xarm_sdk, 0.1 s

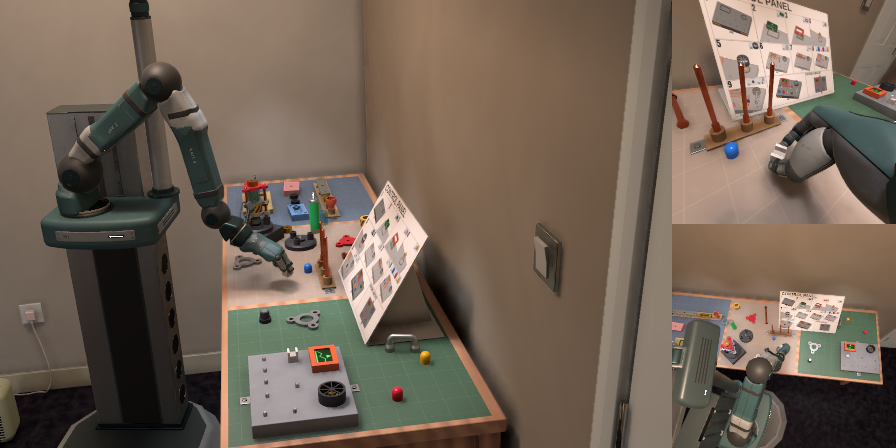R 79 522 42, -41 36 -84, 67 75 0, 6, tips 15 32 124, 15 62 125, 7 43 65. Base. Camera 1857 804 867, -93 -7 -36, -6 100 -4
arm.set_servo_cartesian([78.8, 522.3, 41.8, 180.0, -33.1, 138.2])
arm.set_gripper_position(51)
arm.move_thumb(15.0, 32.1, 123.8)
arm.move_index(15.3, 62.4, 124.9)
arm.move_middle(6.9, 43.3, 64.6)
base.move(0.0, 0.0, 0.0)

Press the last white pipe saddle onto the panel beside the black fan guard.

arm.set_servo_cartesian([81.2, 521.8, 83.4, 180.0, -33.1, 138.2])
arm.set_gripper_position(0)
arm.move_thumb(19.3, 62.4, 110.9)
arm.move_index(21.3, 32.3, 111.0)
arm.move_middle(6.9, 43.8, 63.8)
base.move(0.1, 0.0, 0.0)
